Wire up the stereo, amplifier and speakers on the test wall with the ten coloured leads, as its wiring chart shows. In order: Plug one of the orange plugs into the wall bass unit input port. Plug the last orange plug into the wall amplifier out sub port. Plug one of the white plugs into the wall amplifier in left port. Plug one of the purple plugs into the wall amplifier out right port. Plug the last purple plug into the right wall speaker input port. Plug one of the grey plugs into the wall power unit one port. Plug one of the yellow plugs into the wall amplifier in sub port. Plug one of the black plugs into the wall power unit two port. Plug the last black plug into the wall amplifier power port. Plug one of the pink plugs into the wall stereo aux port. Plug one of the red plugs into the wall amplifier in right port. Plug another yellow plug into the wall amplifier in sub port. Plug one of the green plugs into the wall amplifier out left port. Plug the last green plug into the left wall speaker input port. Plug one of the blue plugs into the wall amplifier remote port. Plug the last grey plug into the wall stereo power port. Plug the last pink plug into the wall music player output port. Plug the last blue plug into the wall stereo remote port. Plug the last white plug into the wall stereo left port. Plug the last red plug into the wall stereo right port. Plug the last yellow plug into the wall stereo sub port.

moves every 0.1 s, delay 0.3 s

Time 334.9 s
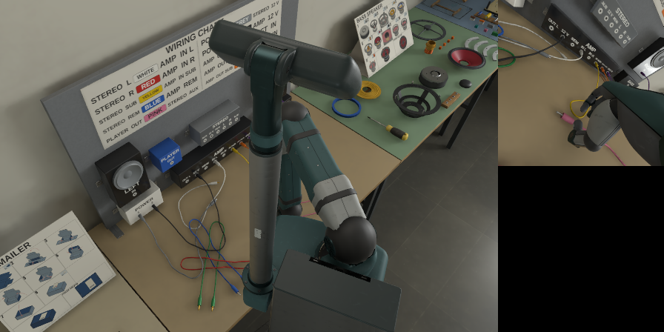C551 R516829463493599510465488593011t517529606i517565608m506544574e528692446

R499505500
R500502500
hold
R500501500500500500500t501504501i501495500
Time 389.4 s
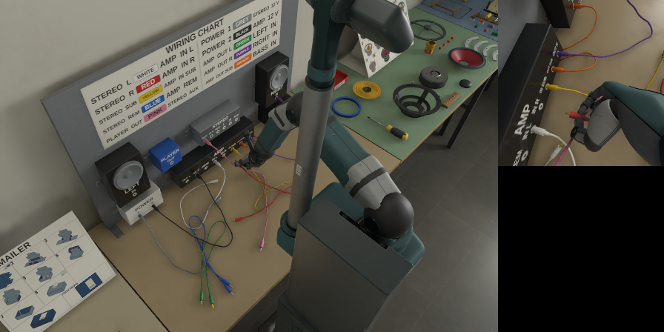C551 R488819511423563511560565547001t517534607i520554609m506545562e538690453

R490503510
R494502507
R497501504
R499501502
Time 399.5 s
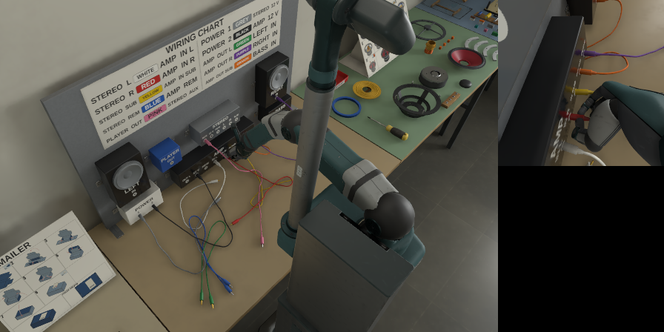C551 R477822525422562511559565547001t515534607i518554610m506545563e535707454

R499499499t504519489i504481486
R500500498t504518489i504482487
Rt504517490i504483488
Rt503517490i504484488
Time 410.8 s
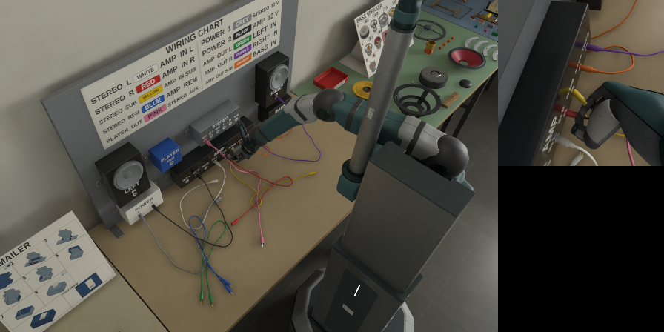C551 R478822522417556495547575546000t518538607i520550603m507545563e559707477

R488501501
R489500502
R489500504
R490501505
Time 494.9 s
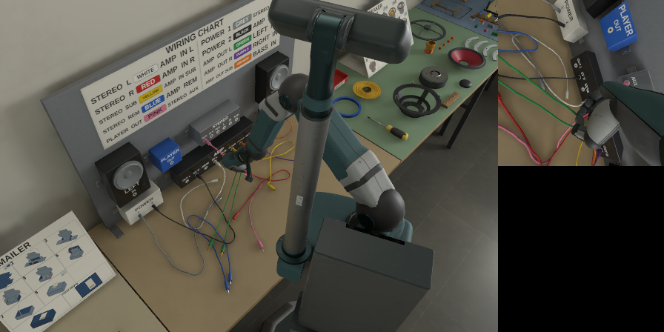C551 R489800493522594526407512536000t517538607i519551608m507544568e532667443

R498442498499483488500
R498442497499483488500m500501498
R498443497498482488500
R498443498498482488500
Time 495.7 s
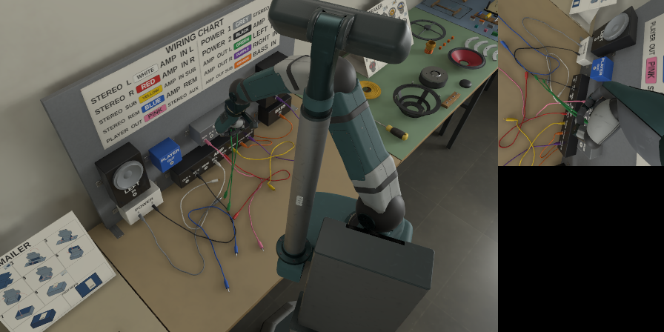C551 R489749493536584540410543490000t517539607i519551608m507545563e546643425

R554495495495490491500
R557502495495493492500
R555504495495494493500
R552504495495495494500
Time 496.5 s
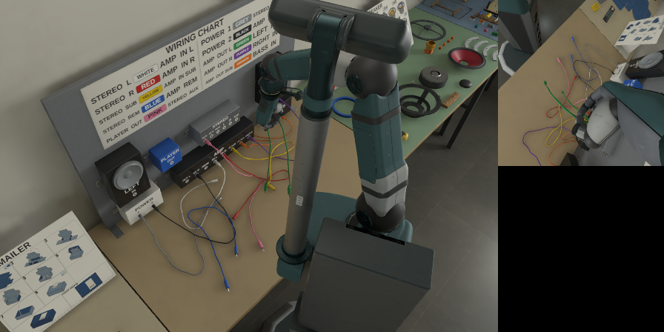C551 R525735487542579545434561456000t517539607i519551609m507545563e563633415

R525502498496499498500
R518501499
R513501498498500499500t501506497i501495497
R507500499t501504498i501496498m500500501
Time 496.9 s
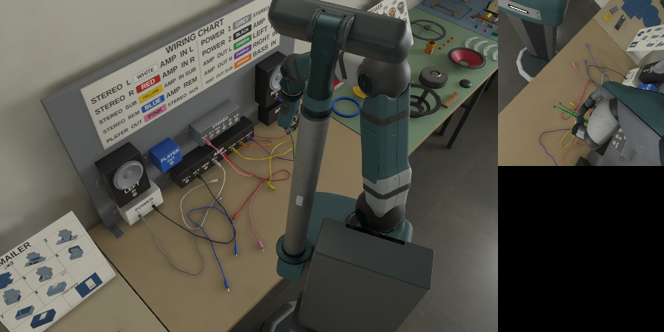C551 R541736486544579542439561449000t517539607i519552609m507545563e568632413

R502500500i501496497m500500502
R500500500m500499502
Rm500499502
hold
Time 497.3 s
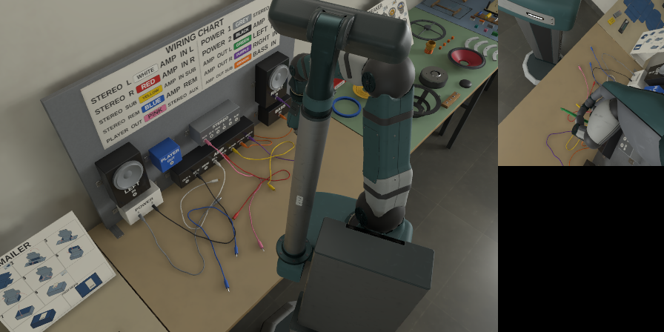C551 R547736485545580540440560447000t517539607i519552609m507545563e570631413

R499503499
R497511498
R495520496
R493527495
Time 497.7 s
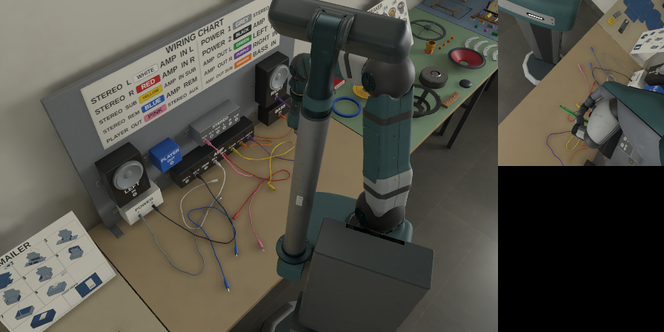C551 R547736485545580539440560447000t517539607i519552609m507544565e569631413

R491533493
R488538491501500500500
R483540487503501502500t501505497i501495497
R477536482505503503500t501506497m500501499
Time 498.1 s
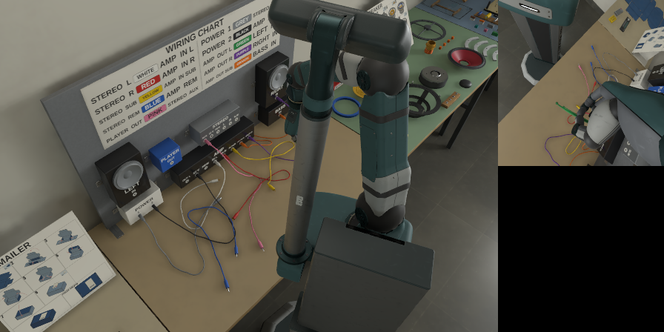C551 R545744483546580539440560447000t517539607i519552609m507544565e567633417

R472532477507505505500i501494496m500501498
R468528475508506507500t501507496i501493496
R467527474508506509500i501493495
R467528474509505511500m500500499
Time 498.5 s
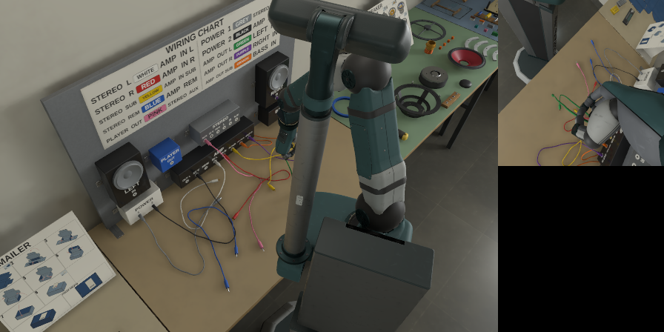C551 R537761478545579541437561451000t517539607i520552609m507544565e560636422

R467530474509504512500
R468531475508503513500t501508496
R468532475507503514500
R468532475507502515500
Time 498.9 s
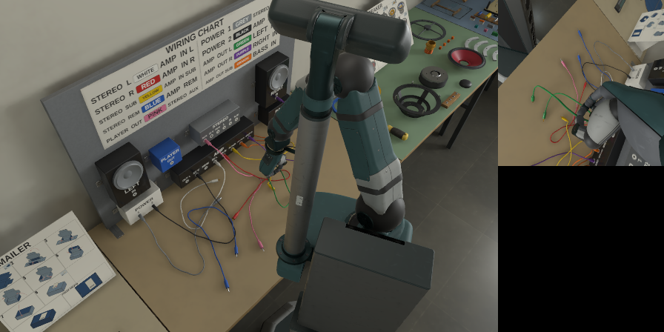C551 R524774468539579547426557464000t517539607i519551608m507545563e552639422

R469532475506501516500
R470533475506500516500
R471535475506498517500
R472536476506497517500
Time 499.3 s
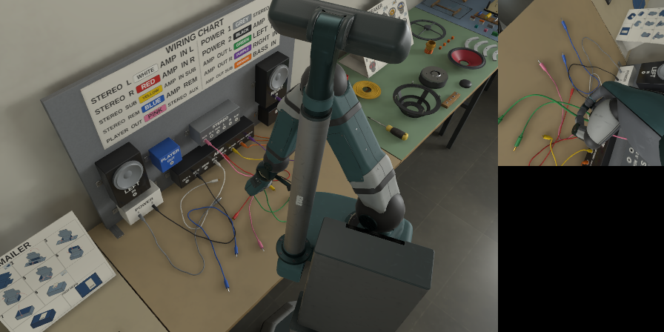C551 R510788459525580554415545473000t517539607i519551608m507545563e539647425

R473536477505496516500
R473537478505496516500
R474536478504495515500
R475533479503494512500
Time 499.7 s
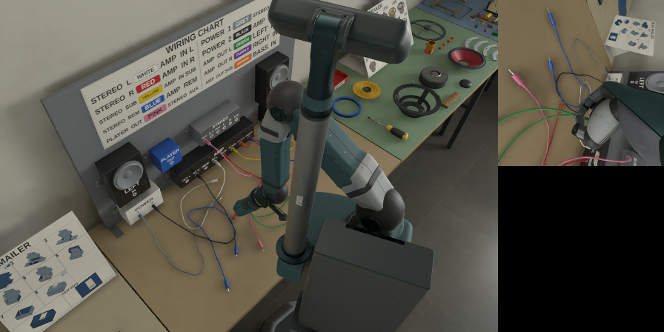C551 R498803450505579561407525475000t517539607i519551608m507545563e521664427

R477529481503494509500
R479525482502494507500
R483522485501495505500
R488520489501497504500t501507496i501494496
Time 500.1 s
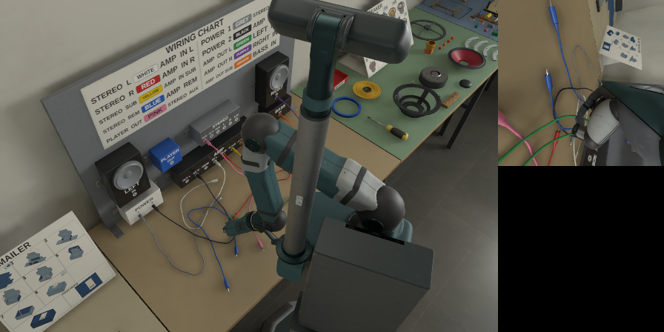C551 R486818442485574565405508470000t517539607i519551608m507545563e507687425

R494516494t501506497
R500512499t501504498i501496498
R503508501500501501500t501503498i501498498m500500501
Rt500496499i499505499m500498503
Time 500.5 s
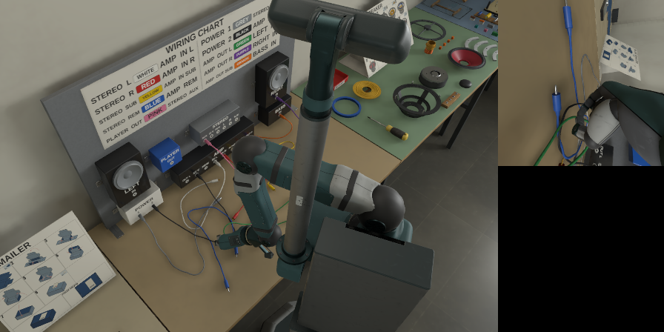C551 R478828436475571566407501463000t517539607i519551608m507545563e502701421

R501501500t500489500i498515500m499499506
Rt500487499i498517499m499498508
Rt500489500i498513500m500500504
Rt500491500m500500506
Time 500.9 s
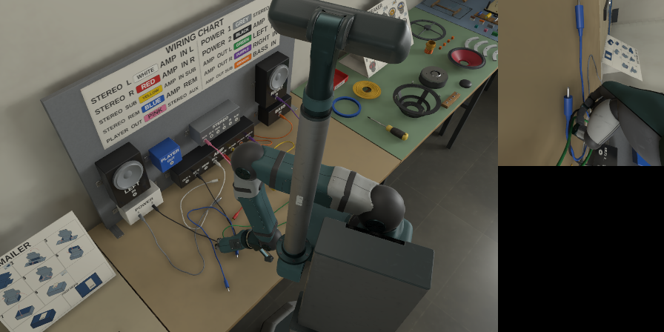C551 R479832436474571566407500464000t517539606i519553608m507544564e501706421

Rt500493501m500501504
hold
R500499500
R500497500
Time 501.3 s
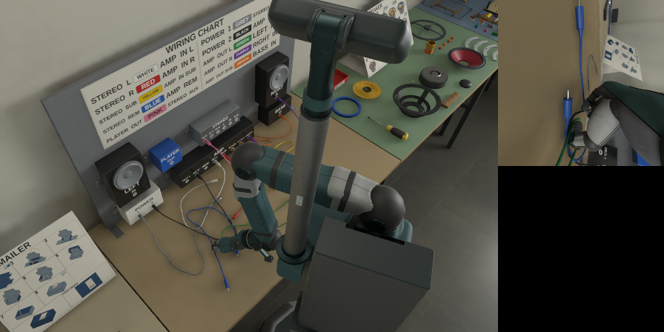C551 R479832436474571566407500464016t517525606i517570608m506543571e501706421

R500493500
R500487500t500501500
R500480500t500503500
R500472500
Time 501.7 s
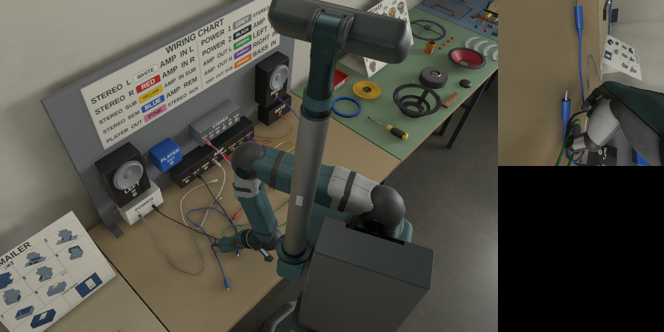C551 R479832436474571566407500464021t517521607i517570608m506544574e501705421

R501474500
R501487500
R500497501
hold
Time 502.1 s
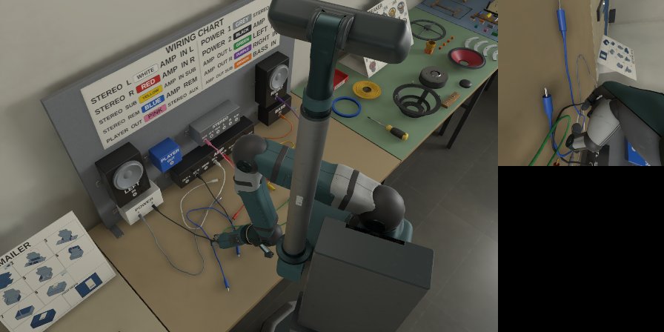C551 R479823436474571566407500464019t517523607i517570608m506544574e503696421

hold
R506498509498504500500t501504500i501495500
R512497519495509499500
R518496525492513499500t500504500
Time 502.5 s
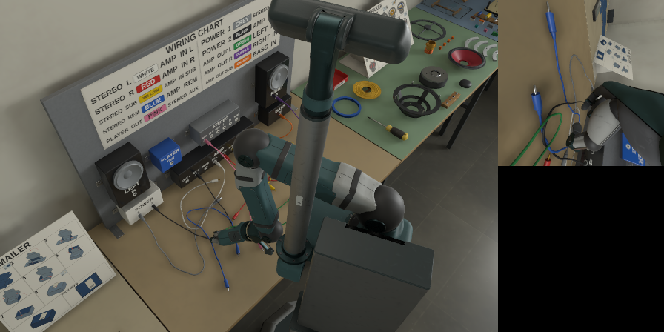C551 R479820436474571566407500464019t517523607i517570608m506544574e503693420

R523495530491516499500
R527493536491519500500t500498499i500499499
R530493542490522500500t500501499i500496499m500500498
R533493545489524501500t500498500i500499500m500500499
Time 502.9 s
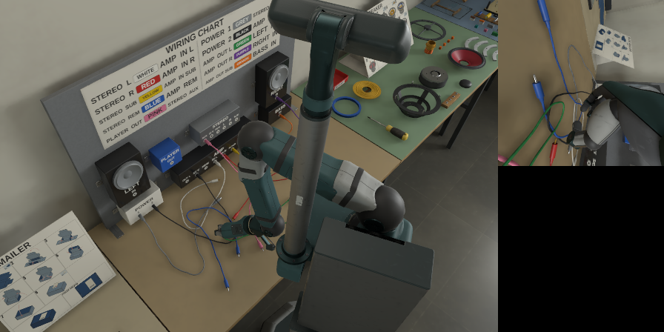C551 R484819443483576563403499475013t518527607i518566608m506544574e507690426

R537493546489525501500t500502499i500497499m500500499
R543493543489525501500t500502501i500502501m500500501
R547493540490525502500
R551493535491525503500
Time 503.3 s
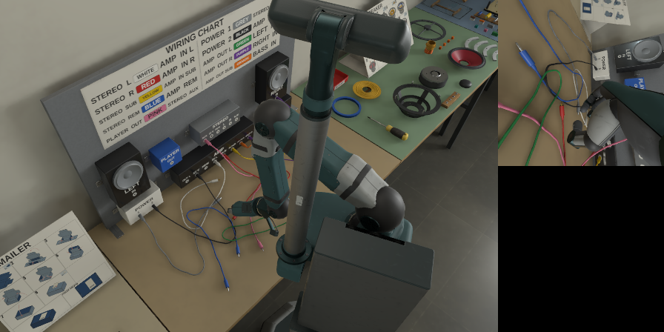C551 R497816459501585553400496508011t517527606i518563607m506544573e517683439

R553493529491525503500
R551494524491524503500
R547495521492522503500
R543499519494519502500
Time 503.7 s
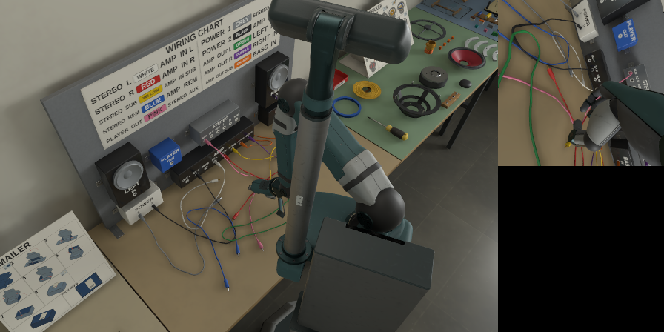C551 R517814475515592535411497545010t517529607i518565608m506544574e533676451

R537505517495516502500
R528515512497512501500
R520521507499507500500
R514522504500504500500
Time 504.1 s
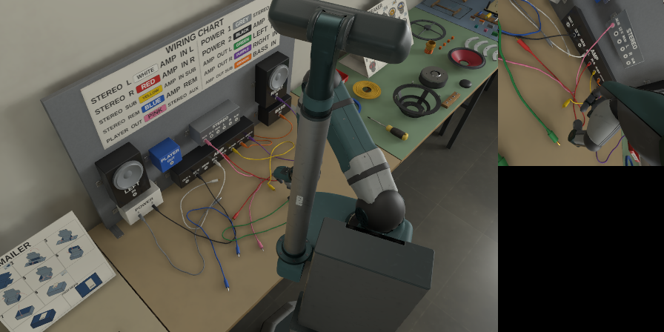C551 R536812483519597518430500572010t517529607i518565608m506544574e548672457

R509518503
R507513501500501500500
R505508501500501500500
R503504501
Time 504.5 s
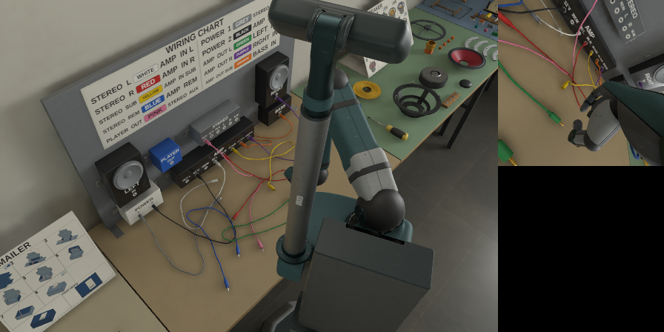C551 R545820487519597513440502580010t517529607i518565608m506544574e554679463

R501502500
hold
hold
hold
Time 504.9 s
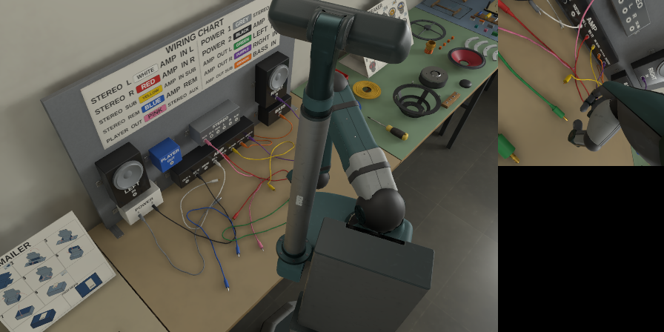C551 R547824487520597512441502581010t517529607i518565608m506544574e555684466

R496505496500500501500
R491510491499500502500
R488513490499500503500
R489514490500500503500
R492514493500500502500
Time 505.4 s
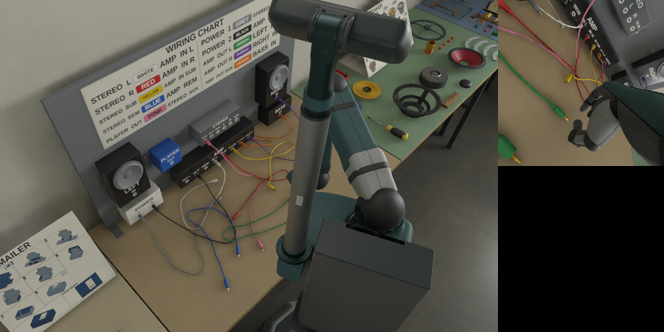C551 R547825486519597512441501581010t517529607i518565608m506544574e554685466

R496514496
R499511499
R499508500
hold
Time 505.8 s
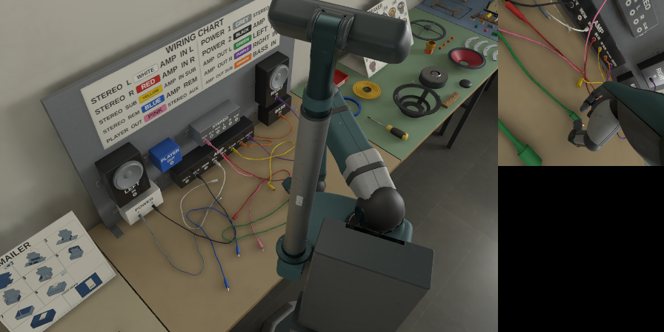C551 R542831483516598512441500581010t517529607i518565608m506544574e550691466

hold
hold
Rt500505499i500495500
hold
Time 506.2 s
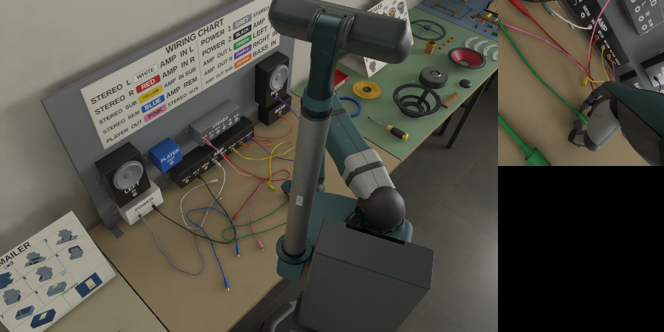C551 R542835482515598511441500581010t517529607i518565607m506544574e549695467

Rt500504500
R501501500i500496501
Rt500501500i500496501
Rt500498500i500496501
Rt500499499i500500499
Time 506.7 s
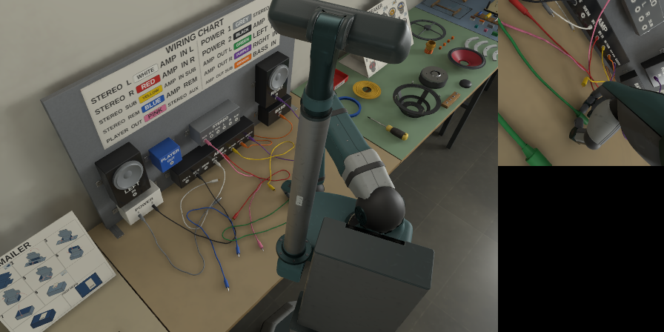C551 R542835482515598511441500581003t517534606i518560607m506544574e549695467

Rm500500498
R501501499501497498500t501503499i500499500m500500497
R500500500503493495500t501502500m500500497
R500500500505490494500m500500497
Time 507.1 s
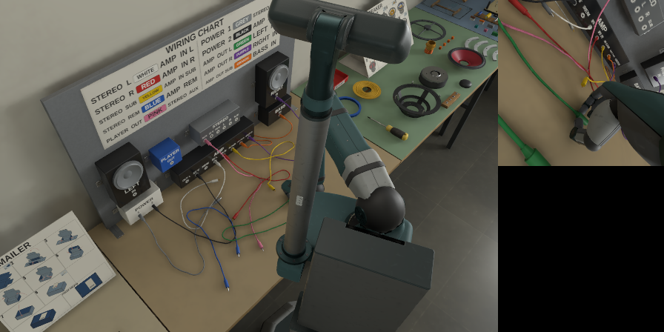C551 R542835482515598512441500581003t517533606i518558607m506544574e549695467

R500501500506489493500
R500501499506489493500
R500501499506489494500
R500501499507490494500
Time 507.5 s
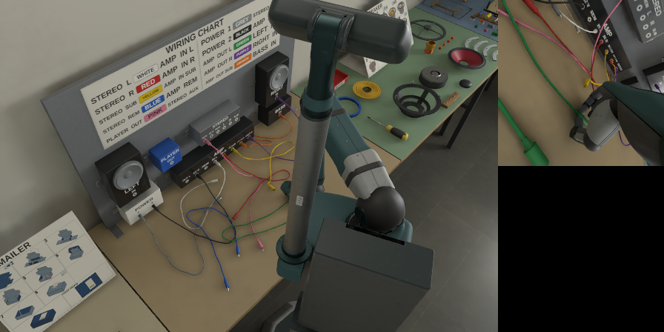C551 R542835483519597517434500575002t518534606i518558607m506544571e548696467

R500501499507490494500
R501501499507491494500
R501502500507491495500
R500502500508492495500
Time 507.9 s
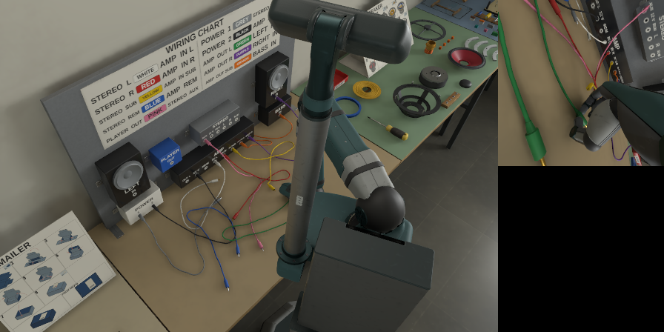C551 R542834483525592530423500564002t518534606i518557607m506544569e547698467

R500501500508492495500
R500501500508493495500
R500502500508493496500
R500502499508493496500
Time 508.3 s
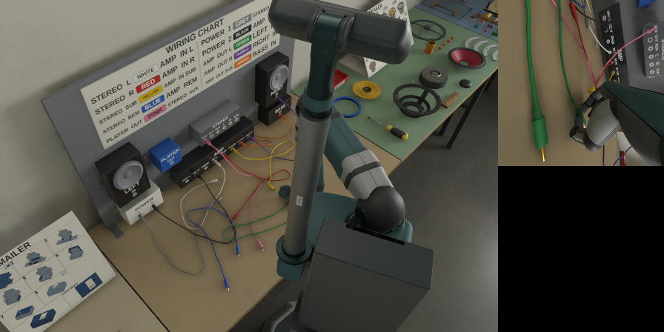C551 R542834483527586543415500553001t518534606i518557607m506544569e546701467

R501502500508494496500
R501502500508494496500t499501500i500498499
R500502500508494496500
R500501500507496497500
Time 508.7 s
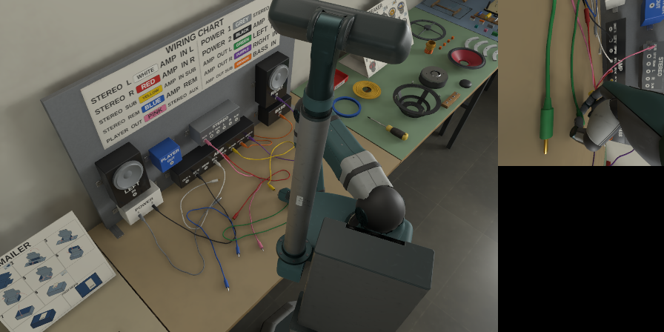C551 R542834484527578556410500544001t518534606i518557607m506544569e545705467

hold
hold
R501501500t501502499
Rt501506497i501494497m500500499
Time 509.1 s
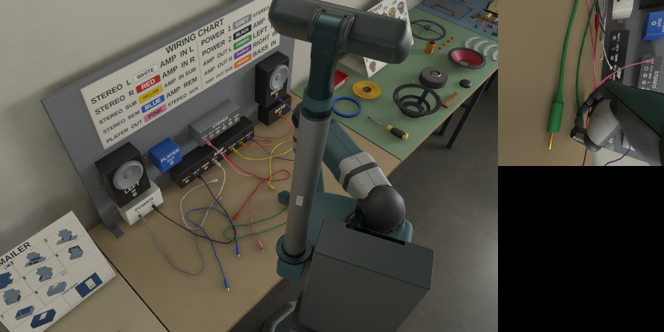C551 R542833484526570566407500537001t517534606i519557607m506544569e544710467

R500499500t502510495i502491495m500500498
R500496500t501511495i502489494m500500497
R500492500m500500497
R500490500m500500497
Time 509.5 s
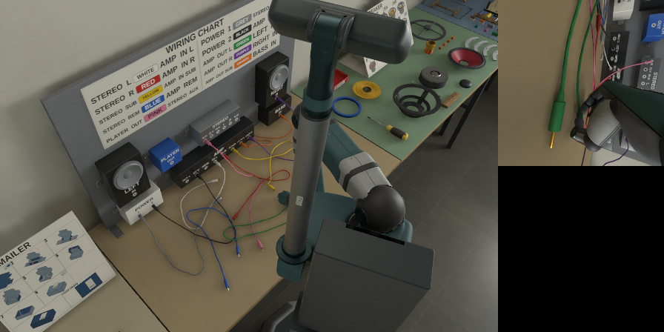C551 R542833484526569567407500536001t517534606i519557607m506544569e544710467

R500487500t502512494m500500497
R500484500m500501498
R500483500
R500485500
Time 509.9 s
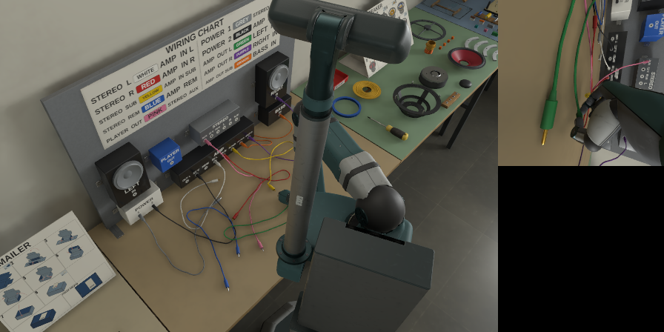C551 R542831484526570567407500536001t517534606i519557607m506544566e544707467

R500488500
R501491500
hold
hold
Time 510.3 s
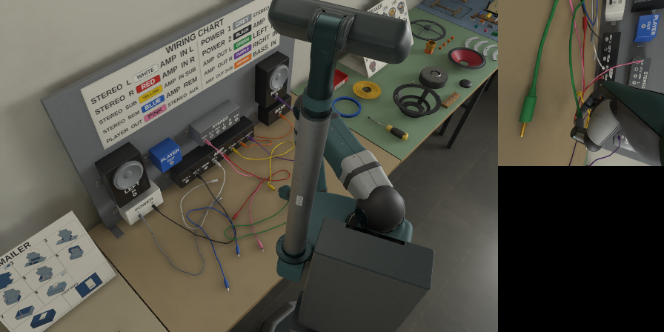C551 R542824484526570567407500536001t517534606i519557607m506545564e544700466

R500500500
hold
R498499500500499499500
R490499499500495497500
R480499498500491495500
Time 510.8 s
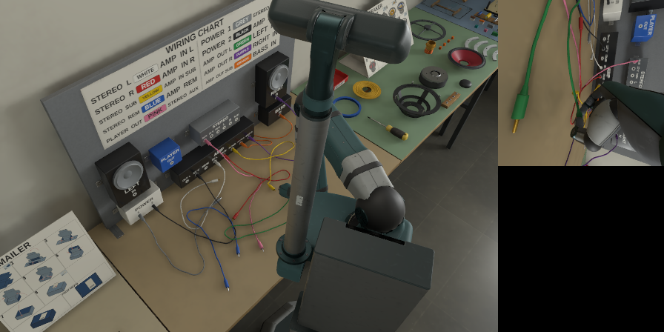C551 R542821484526569567407500536001t517534606i519557607m506545564e545698466

R470499498499487493500
R463499497499485491500
R456498496500482489500
R450499495500479487500
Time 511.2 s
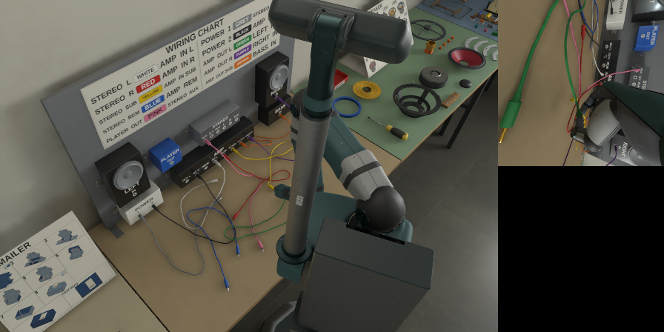C551 R536821484524568569404506527001t517534606i519557607m506545564e541696464

R445498495501478486500
R442498494501477486500
R439498494501477486500
R438497494502477486500
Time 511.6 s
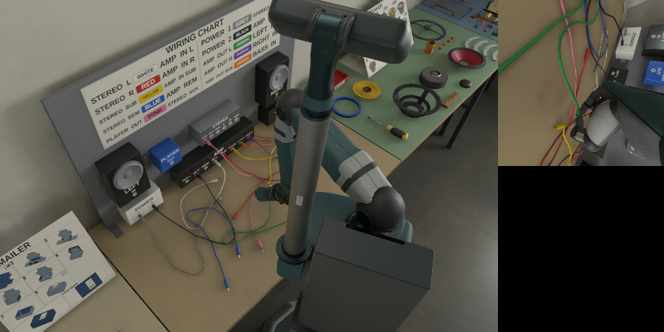C551 R516821483515564575403523499001t517534606i519557607m506545564e531690455

R439497493502477487500
R440498493502479487500
R444498494502480488500
R448498494502482490500
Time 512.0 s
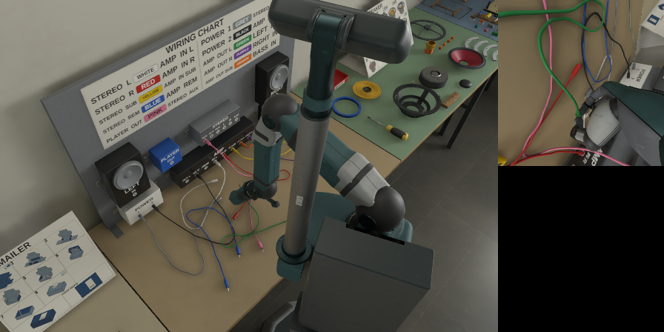C551 R489820481501560580416544468001t517535607i519557607m506545564e521685444

R453498495502484491500
R459499498502487492500t501507497i501494498m500500499
R466502504501491495500
R472506509500496497500t500501503i500499503m500499511
